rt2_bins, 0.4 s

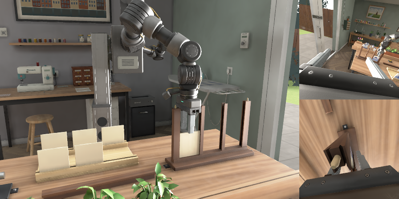R 230 -718 149, 0 0 -100, -19 98 0, 44. L 443 15 439, 44 -89 -12, -90 -44 -4, 110. Base. Camera -54 -1569 461, 16 96 -22, 99 -16 0

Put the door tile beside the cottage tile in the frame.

0 125 129 201 128 128 128 152 128 128 128 128 128 128 0 128 128 128
